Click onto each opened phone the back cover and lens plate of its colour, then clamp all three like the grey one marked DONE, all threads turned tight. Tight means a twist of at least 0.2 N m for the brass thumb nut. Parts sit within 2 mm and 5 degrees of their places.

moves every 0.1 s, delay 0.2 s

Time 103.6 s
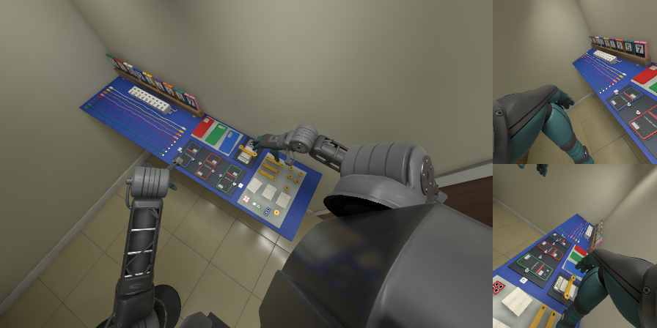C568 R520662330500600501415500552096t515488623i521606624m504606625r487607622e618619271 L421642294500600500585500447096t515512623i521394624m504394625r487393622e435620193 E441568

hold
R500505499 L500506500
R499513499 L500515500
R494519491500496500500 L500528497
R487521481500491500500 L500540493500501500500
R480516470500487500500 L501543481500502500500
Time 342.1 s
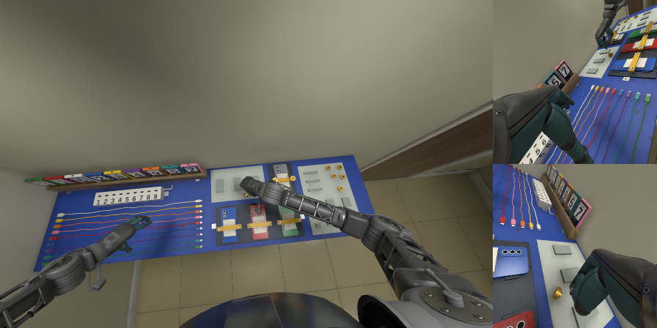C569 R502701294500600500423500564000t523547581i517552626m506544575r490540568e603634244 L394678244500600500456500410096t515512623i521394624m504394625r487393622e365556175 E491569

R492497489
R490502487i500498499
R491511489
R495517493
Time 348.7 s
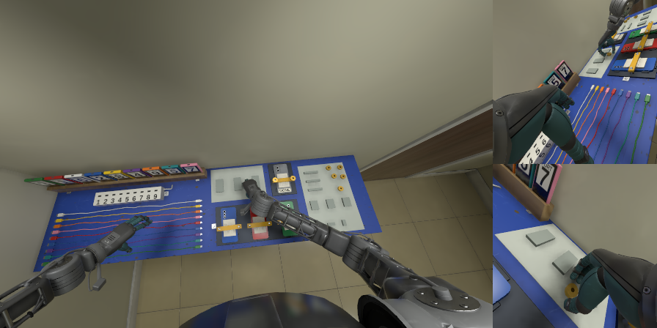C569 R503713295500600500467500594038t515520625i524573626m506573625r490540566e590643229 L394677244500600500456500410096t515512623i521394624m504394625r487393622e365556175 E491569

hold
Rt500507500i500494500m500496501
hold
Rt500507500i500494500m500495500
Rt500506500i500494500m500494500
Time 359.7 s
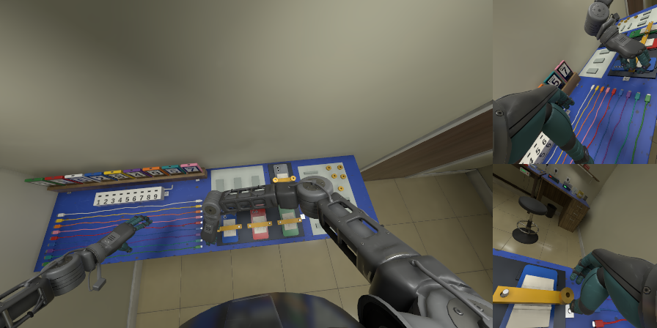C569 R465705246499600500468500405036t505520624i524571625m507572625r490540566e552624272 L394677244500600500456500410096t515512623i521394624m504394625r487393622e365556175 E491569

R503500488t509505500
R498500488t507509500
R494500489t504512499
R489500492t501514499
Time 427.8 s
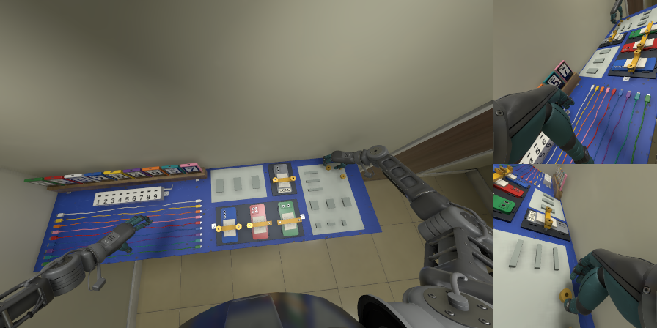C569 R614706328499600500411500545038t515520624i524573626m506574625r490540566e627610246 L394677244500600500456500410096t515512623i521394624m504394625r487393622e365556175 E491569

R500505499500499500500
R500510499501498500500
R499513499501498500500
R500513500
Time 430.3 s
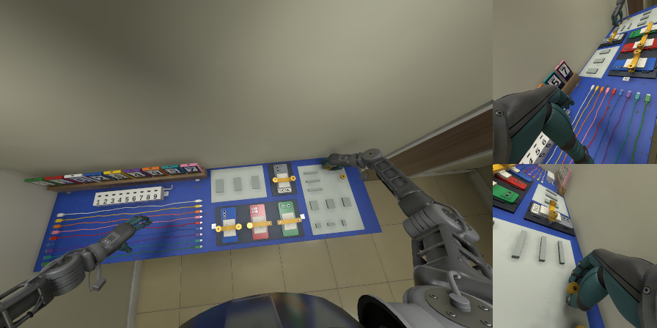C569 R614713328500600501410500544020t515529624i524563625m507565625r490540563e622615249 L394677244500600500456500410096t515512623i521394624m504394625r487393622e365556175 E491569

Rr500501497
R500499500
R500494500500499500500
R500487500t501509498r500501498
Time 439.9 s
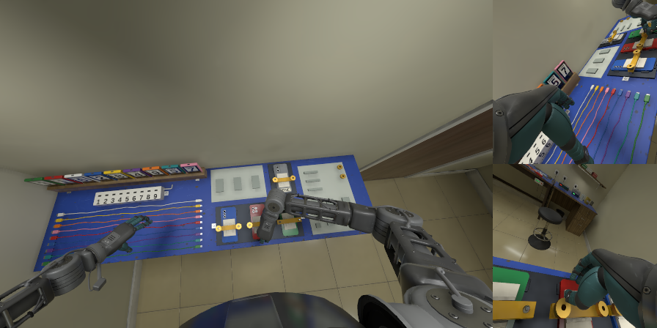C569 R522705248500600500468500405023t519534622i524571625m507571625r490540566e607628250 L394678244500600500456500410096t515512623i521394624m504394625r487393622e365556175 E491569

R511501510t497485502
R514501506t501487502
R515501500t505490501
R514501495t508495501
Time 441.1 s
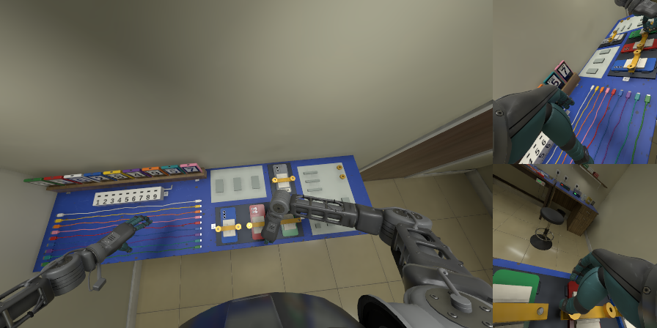C569 R527705247500600500468500405038t523519625i524571625m507571625r490540566e611626249 L394678244501600500456500410096t515512623i521394624m504394625r487393622e365556175 E491569

R487500510
R492500514t488498500
R500501515t490493501
R506501513t493489502
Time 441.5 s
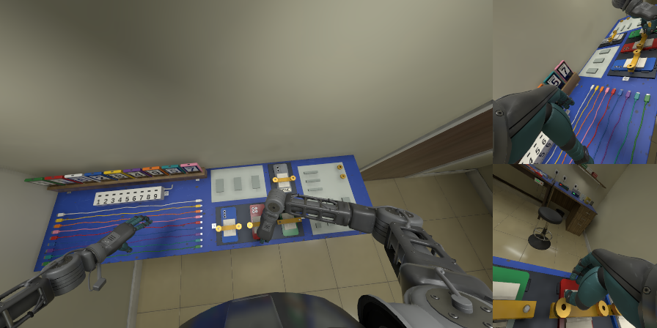C569 R522705248500600500468500405023t518534622i524571625m507571625r490540566e607628250 L394678244500600500456500410096t515512623i521394624m504394625r487393622e365556175 E491569

R510501509t497487502
R514501506t501486502
R515501501t504488502
R515501496t509492502
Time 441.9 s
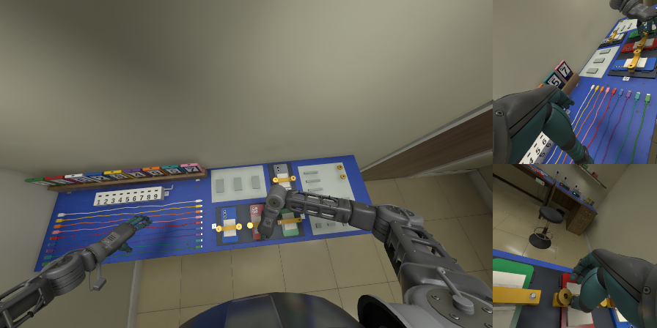C569 R524705252499600500468500405030t506527623i524571625m507571625r490540566e607627251 L394677244500600500456500410096t515512623i521394624m504394625r487393622e365556175 E491569

R511501491t512497501
R506501488t512503501
R500501488t509508500
R495501489t505511500
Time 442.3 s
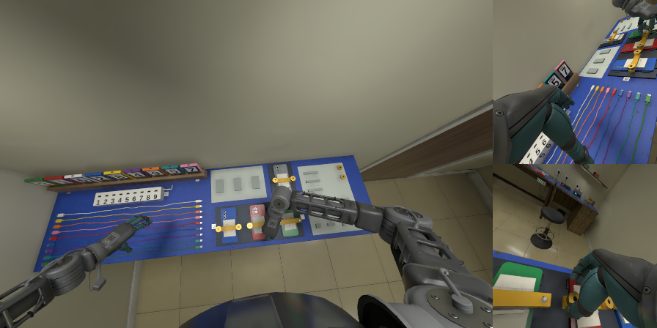C569 R528705251500600501468500405045t512511625i524571625m507571625r490540566e611625250 L394678244501600500456501410096t515512623i521394624m504394625r487393622e365556175 E491569

R490500493t501511499
R487500497t498510499
R486500502t495509499
R486500507
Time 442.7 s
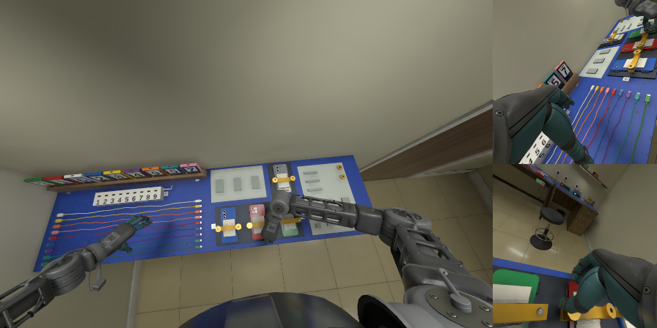C569 R527705247500600500468500405038t524519625i524571625m507571625r490540566e611626249 L394678244501600500456500410096t515512623i521394624m504394625r487393622e365556175 E491569

R488500511t490501500
R493500515t488496501
R500500516t487491501
R506501515t491487502
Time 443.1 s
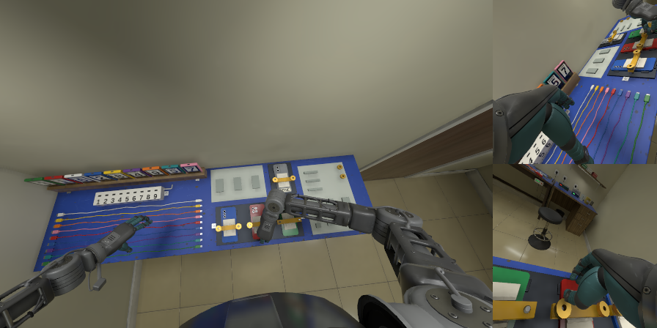C569 R522705248500600500468500405022t521534622i524571625m507571625r490540566e607628250 L394678244500600500456500410096t515512623i521394624m504394625r487393622e365556175 E491569

R511502510t495484502
R513502506t500486502i500499500m500499500
R513501507t504489502
R510501511t508497501i500498500m500498500
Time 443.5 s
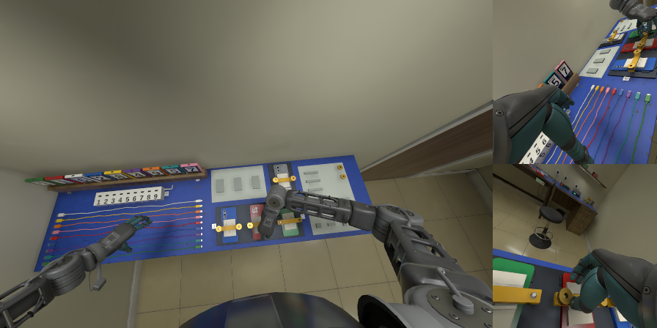C569 R524705252499600500468500405032t506524623i524571625m507571625r490540566e607627251 L394678244500600500456500410096t515512623i521394624m504394625r487393622e365556175 E491569

R506501511500486500500t508508500
R501500506500467500500t505516498i499496499m499496499r500501498
R499500502500454500500t503503500i500499500m499500500r500500499
R500500500500451500500t501500500r500500501
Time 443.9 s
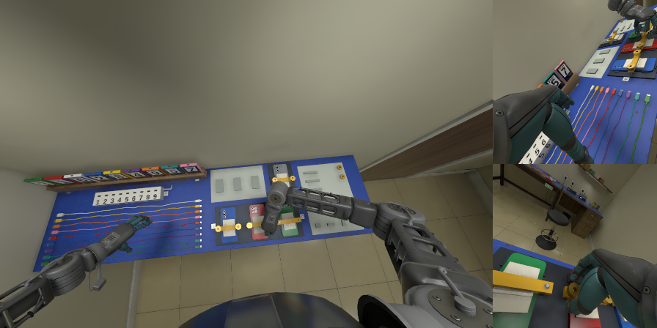C569 R527706256500600500482500402033t513522624i524569625m507570625r490540566e607626253 L394678244501600500456500410096t515512623i521394624m504394625r487393622e365556175 E491569

R500500500500450500500t500496501i500502501
R500500500501451500500t500499500
R500499500501451500500
R500499500500452500500e470486529
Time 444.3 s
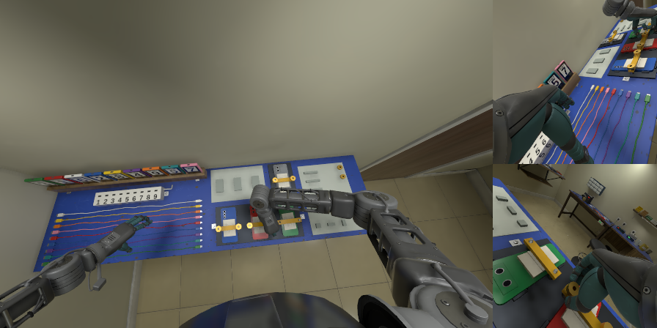C569 R527706256499600500551500414030t515524624i524569625m506569625r490540566e594627262 L394678244500600500456500410096t515512623i521394624m504394625r487393622e365556175 E491569

R500500501500465499500e475483528
hold
R501500499500497500500
hold
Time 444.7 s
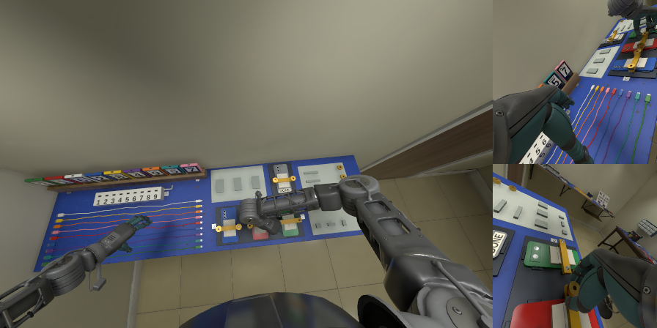C569 R527705256500600500589500455031t515524624i523570626m506570625r490540566e583623272 L394677245500600500456500410096t515512623i521394624m504394625r487393622e365556175 E491569

R500500500t500498500i500502500m501502500
R501499499498501495500e491498504
R502498498494500489500e479496509
R502496499493500485500e471495511
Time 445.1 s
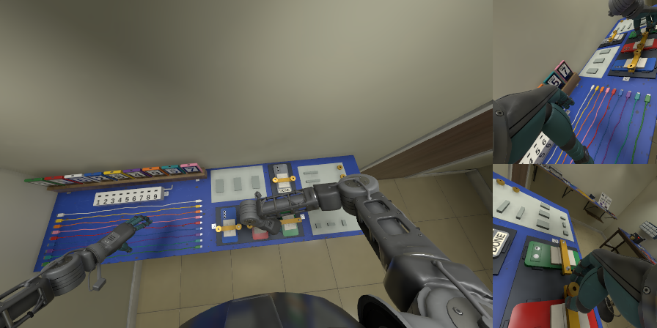C569 R527705256500600500590500456032t515523624i523570626m506570625r490540566e583622273 L394677244500600500456500410096t515512623i521394624m504394625r487393622e365556175 E491569

R503496498492500484500e471496509
R506497501494500488500e480494507
R509499505t500504500e493492507
R512500505t501507500e503491507
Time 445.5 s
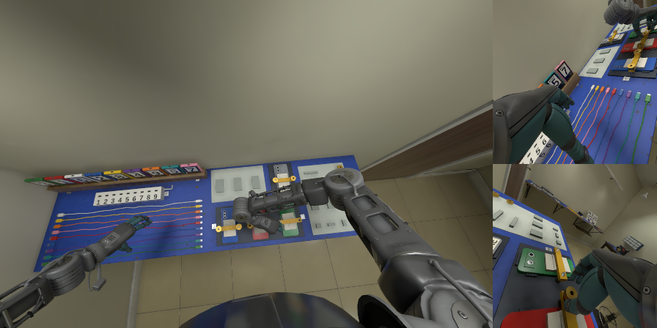C569 R529704255520597490587477457039t515518625i523572626m507572625r490540566e573620277 L394677244500600500456500410096t515512623i521394624m504394625r487393622e365556175 E491569

R514501503t502509500e506492506
R513501497t503511499e507495503
R511501491t501512499
R507501487t499511498
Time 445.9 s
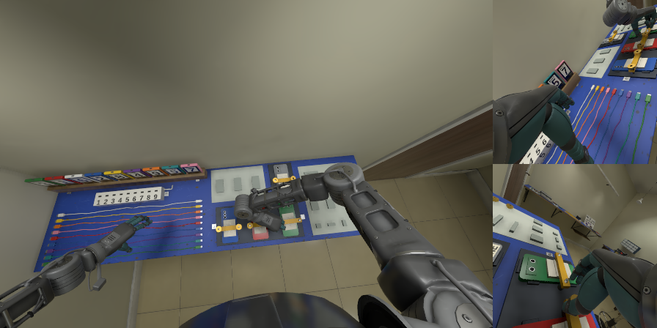C569 R533704257523597489587475457040t516517625i523572626m507572625r490540566e571617279 L394677245500600500456500410096t515512623i521394624m504394625r487393622e365556175 E491569

R502501485t496508498
R496500485t494506499
R491500487t492501500
R488501492t492496501
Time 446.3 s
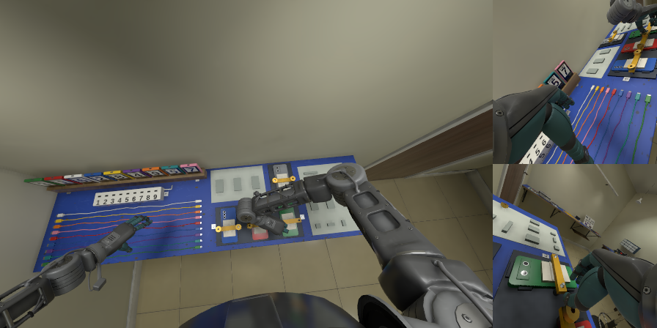C569 R535704253523597489587474457027t521530623i523572626m507572625r490540566e573617279 L394678244501600500456501410096t515512623i521394624m504394625r487393622e365556175 E491569

R487501496500500500500t493491501
R488501501t494488502
R490501506t497485502
R494501511t500484503
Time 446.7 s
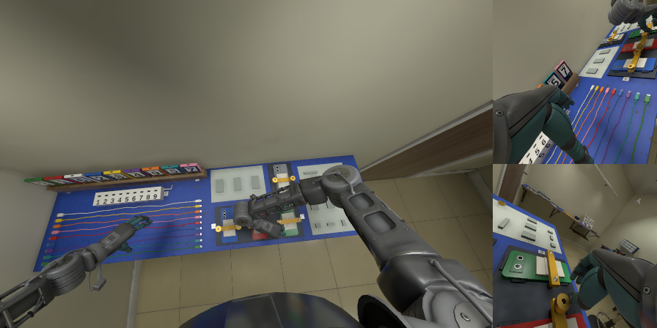C569 R532704250524596488586474457022t513534622i523572626m507572625r490540566e570619278 L394678244501600500456500410096t515512623i521394624m504394625r487393622e365556175 E491569

R497502514t503484502e496493506
R497503514503500506500t506483503e500487511
R496504512507501512500t510482503i500499500m500499500e509486511
R498504508508501515500t513489502
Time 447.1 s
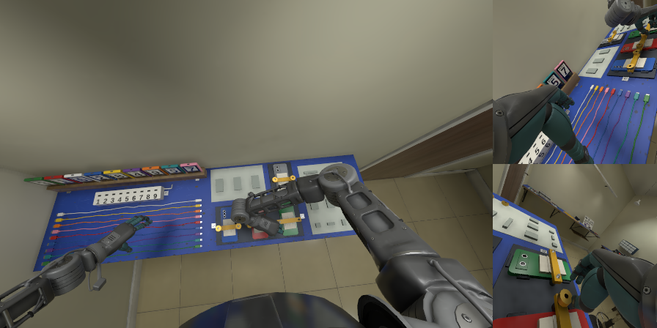C568 R531705257523597488587474459028t504528622i523572626m507572625r490540566e569619284 L396679248501600500456500410096t515512623i521394624m504394625r487393622e367557178 E491569

R498504501508500516500t507498501
R497502500506500512500t501507500
Rt498510499
hold
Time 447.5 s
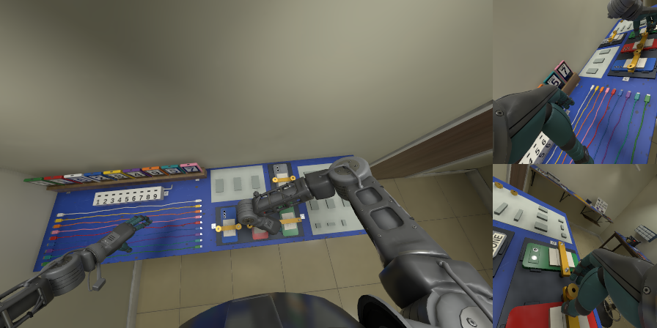C569 R527705255502600499590498456042t517514625i523571626m507571625r490540566e574613282 L394677244501600500456500410096t515512623i521394624m504394625r487393622e365556175 E491569

hold
R500501499t500502500i500496500m500498500
R500501498500504500500t500504500i500494500m500495500
R500501498500520500500t500504500i500494500
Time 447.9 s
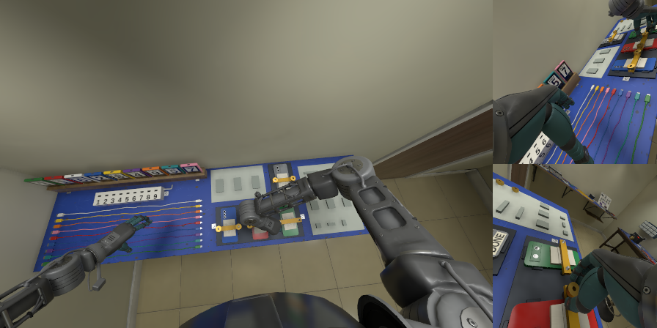C569 R527705256500600500590500456033t515523624i523571626m507571625r490540566e576612282 L394677244500600500456500410096t515512623i521394624m504394625r487393622e365556175 E491569

R500500500500539500500t500505500i500495500m500495500
R501500500500548500500t500504500m500496500
R501500500500550500500t500502499i500497499m500499499
R500500499499550500500t501509497i500495498m499497498r500500498e539499485
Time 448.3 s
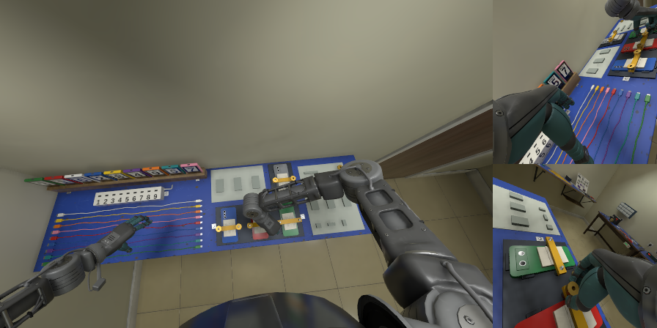C569 R527706255500600501567501426024t515526625i523564626m507565625r490540566e581614280 L394677244501600500456500410096t515512623i521394624m504394625r487393622e365556175 E491569

R500500499499550501500t502515495i499493497m499495497r500500497
R499500500500550501500t504518495i499493498m499494498
R500500499500550500500i498492498r500500497
R500499499500550500500t507515496r500500497
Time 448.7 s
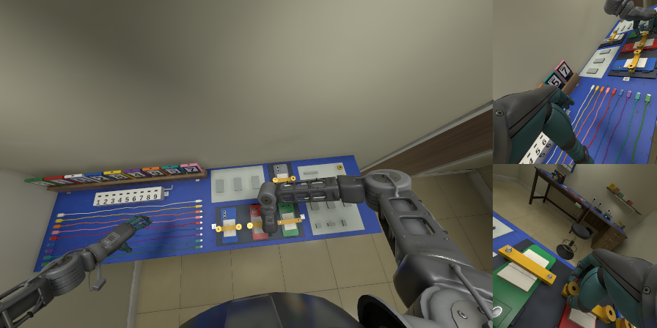C569 R527706255500600500501500400019t512528623i524562625m506562624r490540564e597614274 L394677244501600500456501410096t515512623i521394624m504394625r487393622e365556175 E491569

R499499500500551501500m500494498e537492474
R498500500500551501500r500500497
R498500501500550501500
R498500501500545501500t509515496r500501497
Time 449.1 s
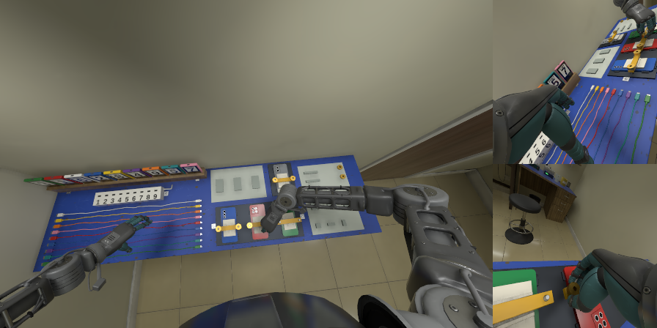C569 R527706255500600500434500425019t511529623i524561625m506563624r490540561e613612263 L394677244501600500456500410096t515512623i521394624m504394625r487393622e365556175 E491569

R500500499500541500500
R500499500500532500500t506509498i499495498m500497499r500500499
R499499500500517501500t499501500i500499500m500499500r500499501
Rt499498500i500502500m500502500
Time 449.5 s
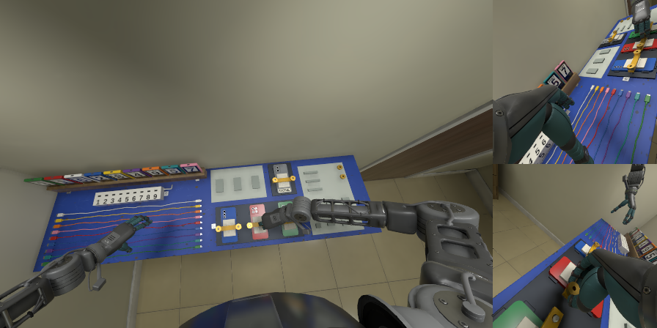C569 R527706256500600500402500479019t512528623i524562625m506562624r490541558e624611252 L394677244501600500456500410096t515512623i521394624m504394625r487393622e365556175 E491569

R499500499500501500500t500496500i500504500m500504500
Ri500505500m500504500r500500501
Rt501498500
hold
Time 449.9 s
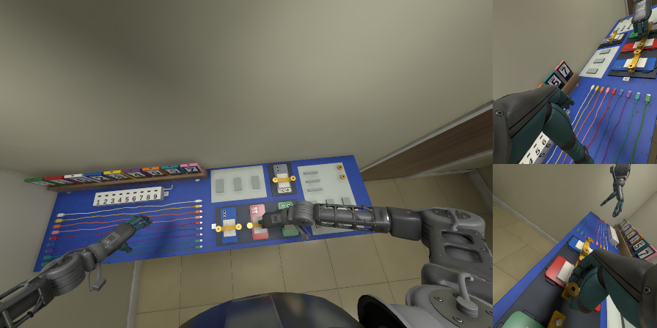C569 R527706256499600500401499488025t510525623i524565625m506564624r490540559e626611248 L394677244500600500456500410096t515512623i521394624m504394625r487393622e365556175 E491569

hold
Rt502500500i500502500m500502500r500500502
Rt503500501m500503501r500500504
Rt503500501r500500505
hold
Rt502500500r500500502
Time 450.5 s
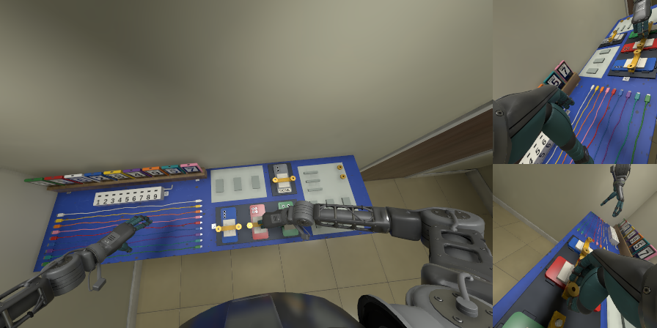C569 R527706256499600500401499488030t512524624i524569626m506568624r490540561e626611248 L394677244500600500456500410096t515512623i521394624m504394625r487393622e365556175 E491569

R501497500r500500501
R501490500m500501500r500500501
R502482502r500500501
R505476503500501500500
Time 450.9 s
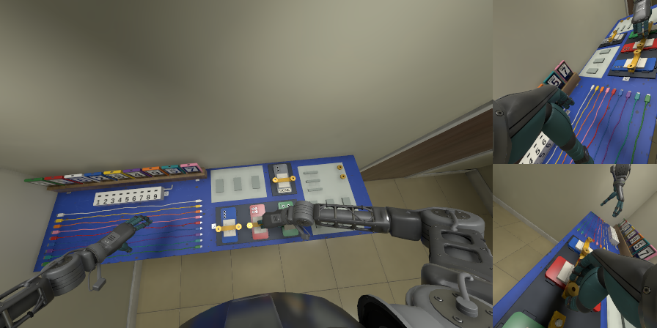C569 R527705256499600500401499488031t515524624i524570626m506569625r490540565e626611248 L394677244500600500456500410096t515512623i521394624m504394625r487393622e365556175 E491569

R512477507500502500500t500496500i500504500m500504500
R522485513500503500500
R532493519500505500500
R541497523500506500500
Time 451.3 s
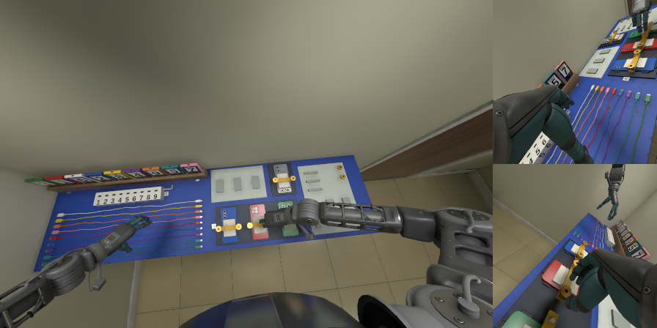C569 R529697257499600500401499489032t515523624i524571626m506571625r490540566e630605247 L394677244501600500456500410096t515512623i521394624m504394625r487393622e365556175 E491569

R546500526500507500500
R548501528500507500500
R548501529500507499500
R548500528500507499500
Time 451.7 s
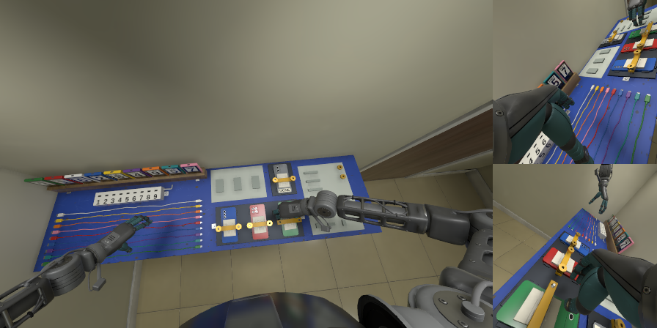C569 R545694266499600500400499497039t515520624i524574626m506574625r490540566e637594244 L394677244501600500456500410096t515512623i521394624m504394625r487393622e365556175 E491569

R548500528500507500500
R548501527500507500500
R548501528500507500500
R548500528500507500500
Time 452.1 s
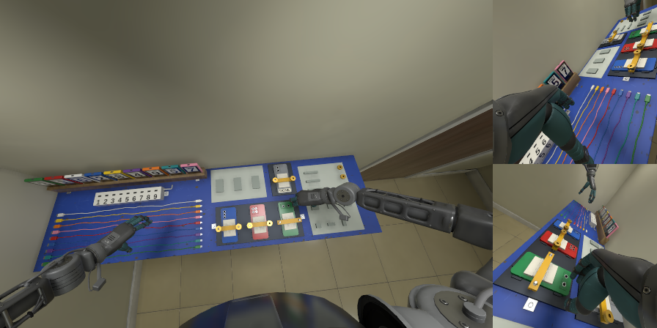C569 R566695278500600500400500507039t515520624i524574626m506574625r490540566e641585239 L394677244501600500456500410096t515512623i521394624m504394625r487393622e365556175 E491569

R548500528500507500500
R548500527500507500500
R547501527500507500500
R548501527500507500500
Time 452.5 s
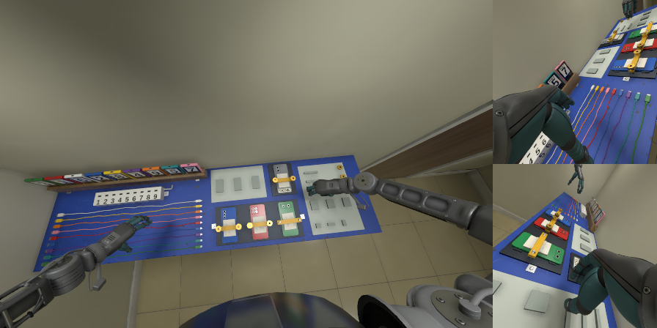C569 R586695290500600500402500517039t515520624i524574626m506574625r490540566e643582237 L394677244501600500456500410096t515512623i521394624m504394625r487393622e365556175 E491569

R547500528500507500500
R548500528500507499500
R547501527500507499500e495508510
R546502527500507500500
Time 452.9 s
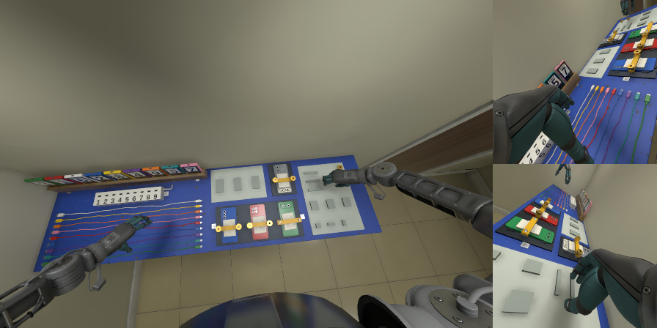C569 R606695301499600500404499527039t515520624i524574626m506574625r490540566e642583238 L394677244501600500456500410096t515512623i521394624m504394625r487393622e365556175 E491569

R541508525500506500500
R531521518500505499500
R520527512
R510525506500502499500
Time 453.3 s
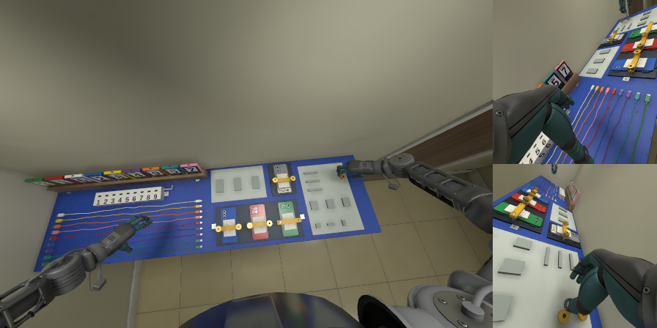C569 R625696312499600500407499537039t515520624i524574626m506574625r490540566e639589242 L394678244501600500456500410096t515512623i521394624m504394625r487393622e365556175 E491569

R505517502e491519503
R502509500
hold
hold
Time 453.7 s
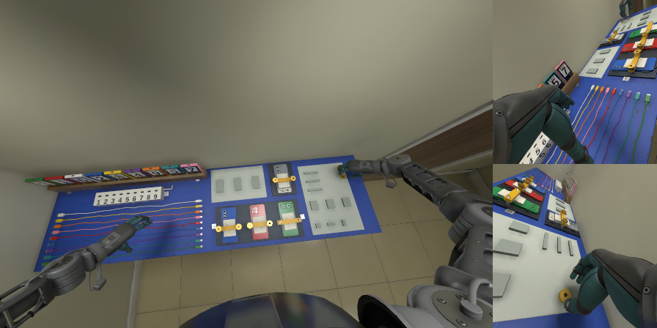C569 R631706316499600500408499540039t515520624i524574626m506574625r490540566e633599247 L394678244500600500456500410096t515512623i521394624m504394625r487393622e365556175 E491569

hold
R499504500
R499509500501501500500
R499513500
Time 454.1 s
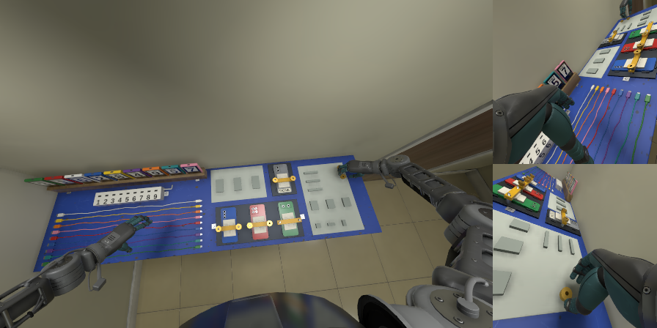C569 R631706315500600500408500540039t515520624i524574626m506574625r490540566e633600247 L394678244500600500456500410096t515512623i521394624m504394625r487393622e365556175 E491569

R500514500
R499512500
R499508500
R500504500
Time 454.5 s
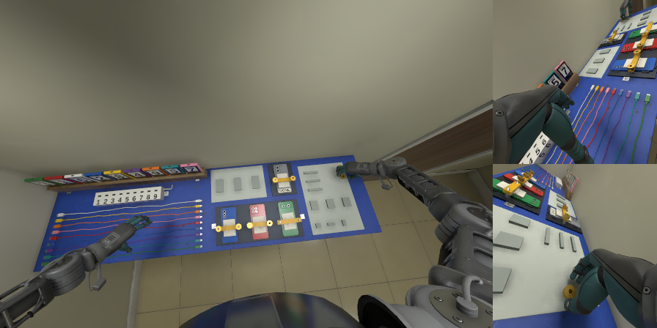C569 R631711316500600501409499541039t515520624i524574626m506574625r490540566e630604248 L394678244500600500456500410096t515512623i521394624m504394625r487393622e365556175 E491569

hold
R500500500
Rt500506500i500494500m500495500
hold
